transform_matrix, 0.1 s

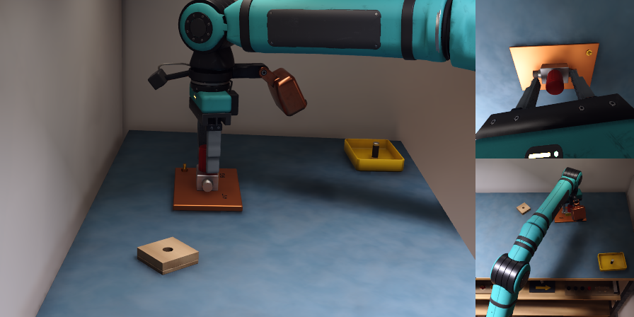R 873 -486 859, 0 0 -100, 15 -99 0, 60. Camera 950 759 1278, -10 -94 -32, -100 9 4
matrix: 0.988 0.154 -0.001 0.873 0.154 -0.988 0.001 -0.486 -0.001 -0.001 -1.000 0.859; gripper: 0.060

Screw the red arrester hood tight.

matrix: 0.988 0.154 0.003 0.873 0.154 -0.988 0.000 -0.486 0.003 0.000 -1.000 0.882
